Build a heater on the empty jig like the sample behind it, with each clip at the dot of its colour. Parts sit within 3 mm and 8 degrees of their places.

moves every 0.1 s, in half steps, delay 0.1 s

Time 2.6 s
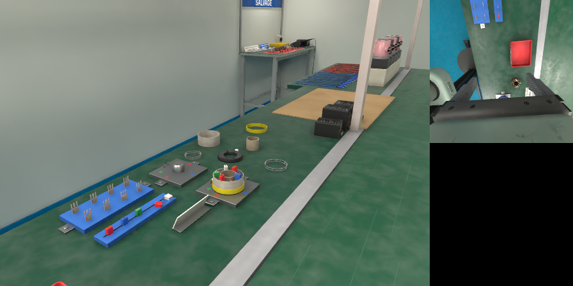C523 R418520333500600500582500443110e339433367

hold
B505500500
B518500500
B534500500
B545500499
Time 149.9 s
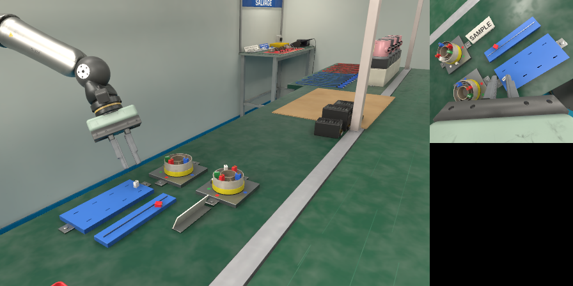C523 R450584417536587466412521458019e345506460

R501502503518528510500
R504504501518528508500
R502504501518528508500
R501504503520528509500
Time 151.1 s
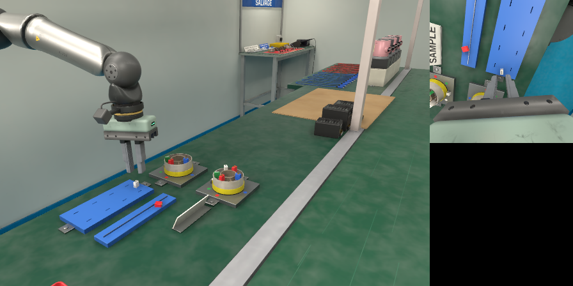C523 R451589420502600495404503527019e367508453

R500516500508512503500
hold
R500500500
hold
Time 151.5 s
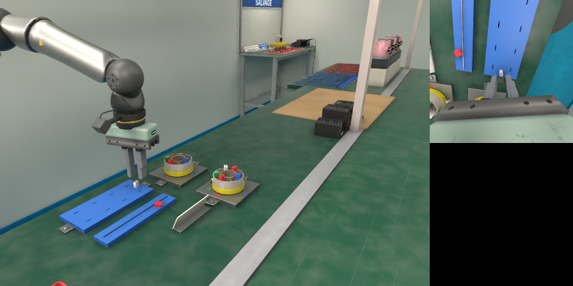C523 R451592420500600500406500534019e370509451

R500502500
R500512500
R500522500
R500518500
R498508499
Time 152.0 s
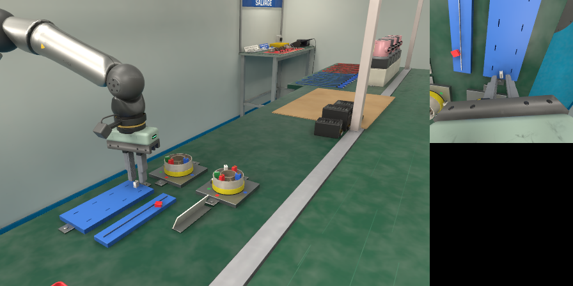C523 R451595420500600500406500534019e371510452

hold
hold
R502500501500500500481
hold
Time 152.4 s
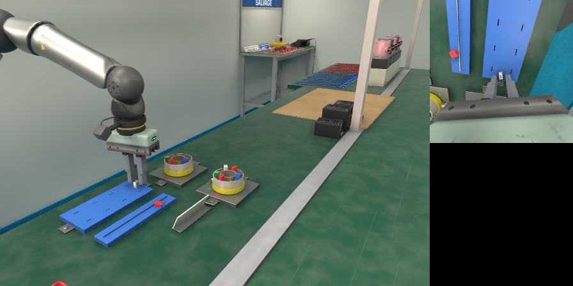C523 R451595420500600500406500534019e371510452

hold
hold
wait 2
R501484498500496500500
R500466500500492500500
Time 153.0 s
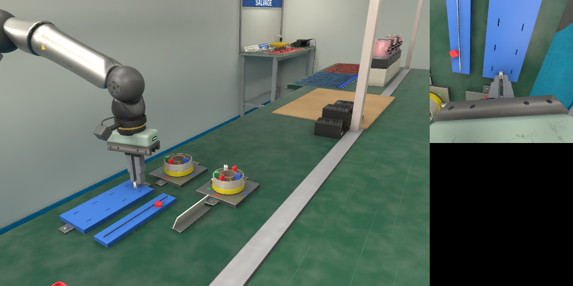C523 R451595420500600500406500534006e371510452

R507452511500484500500
R517448525500474500500
R533462545500468500500e510504497
R548480563500466500500e524522504
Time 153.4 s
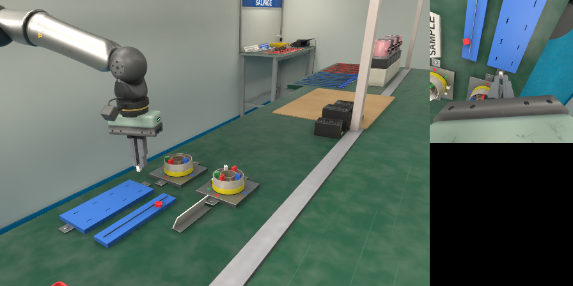C523 R454585423500600500402500519006e369507449

R557494575500466500500
R556498576502468501500
R551502568502472501500
R543502555501476498500
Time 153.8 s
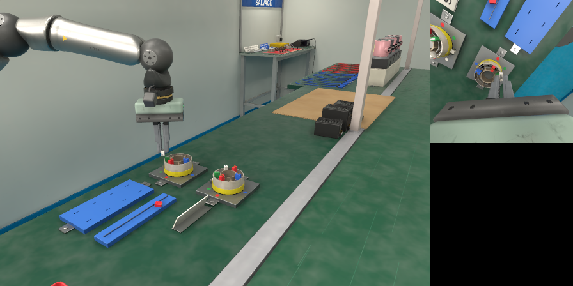C523 R466583439499600500400499494006e376513450

R529506539501484498500
R516508522500490500500
R508508509
hold
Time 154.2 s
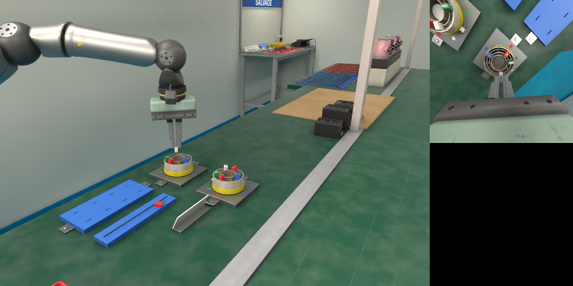C523 R472585446500600500402500483006e382518449

hold
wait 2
R499504502
R501510503
R501514503
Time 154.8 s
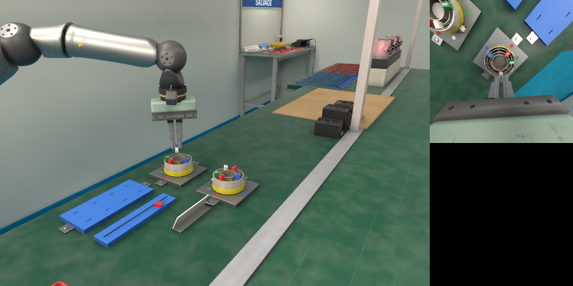C523 R472585447500600500402500483006e382518450

R502512501
R500512500
R500512500
hold
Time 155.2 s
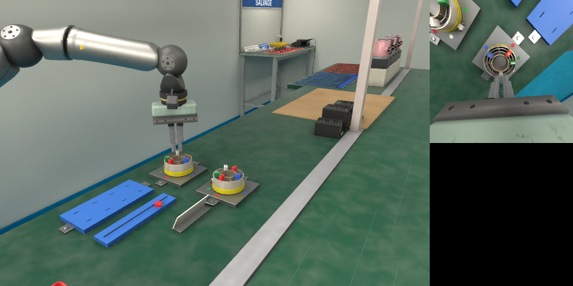C523 R472588447500600500402500483006e382519450

hold
hold
R500502500500500500510
R500502500500500500506
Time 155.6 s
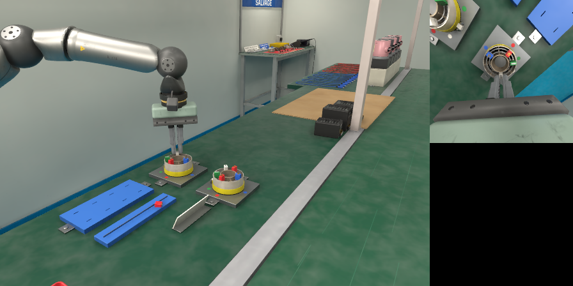C523 R472589447500600500402500483006e382519450

hold
hold
R500492500
R500480500
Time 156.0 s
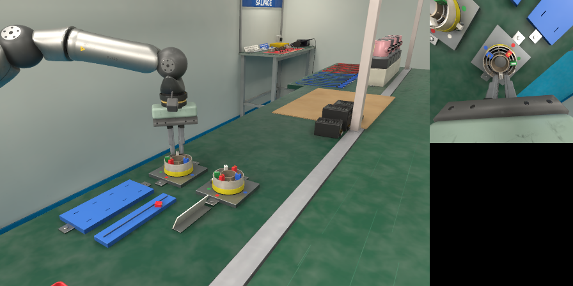C523 R472589447500600500402500483012e382519450

R500474494502496501500e500492494
R500478483505486504500e507492486
R497486472508478509500
R497494461511472512500
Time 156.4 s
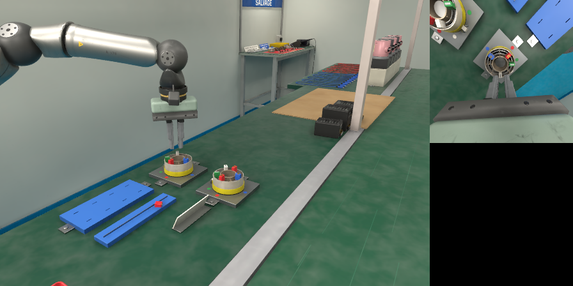C523 R472584445498600502403498476012e383518448

R498498457513468513509
R497500454511468512500
R496500456511468512500
R496498456513466513500
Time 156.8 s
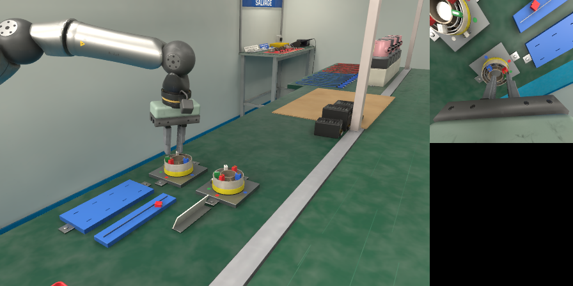C523 R471584435487599509412493453021e388516440

R497498454513466513500
R497498454511468512500
R497500454511468512500
R495500454511468512500
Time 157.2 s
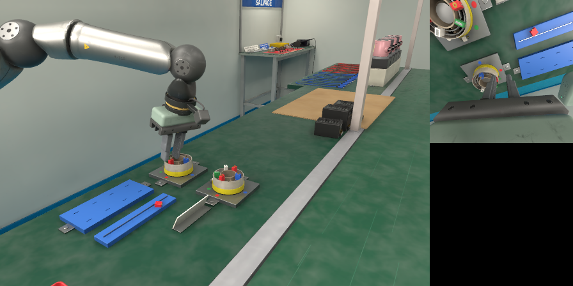C523 R470583425475596513428490431021e395516431

R495500454511468512500
R497498454510466514500
R497498453512466515500
R495498452513468513500
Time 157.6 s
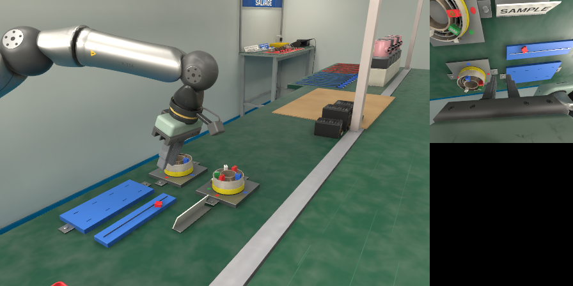C523 R469583415462592513449491414021e402519423

R495500452511468512500e527526471
R497502454511468512500e526528473
R497504459511468512500
R496506463511468512500
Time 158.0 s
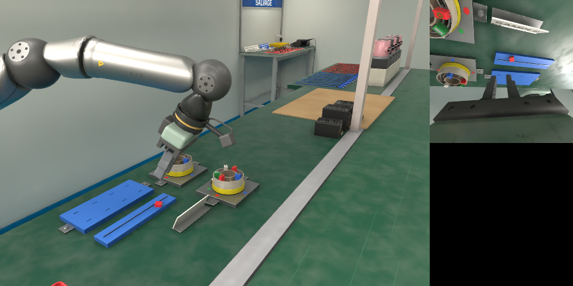C523 R468583404451587510473496404021e408525416

R496520469509474511500
R499532472504486506500
R500538481501494503500
R501536492
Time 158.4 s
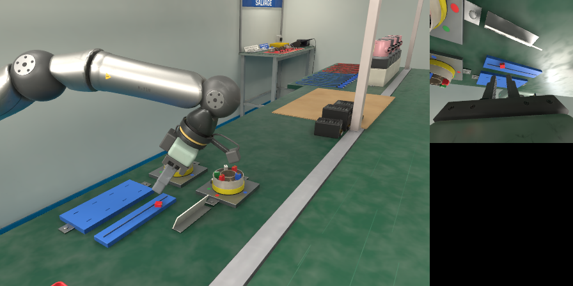C523 R468588397445583506488500401021e412530411

R501526498
R500512500
hold
hold
